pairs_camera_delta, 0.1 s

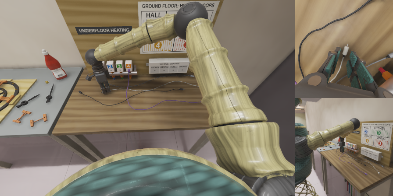R -280 -63 798, 0 65 76, -34 -71 61, 29. Base. Head -12 49. Camera 594, 0 -65 -76

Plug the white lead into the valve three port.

position x=+0 y=+6 z=+6 rotation rx=+0.1 ry=-0.1 rz=+0.0 | head pan=+0.1 tilt=-0.1
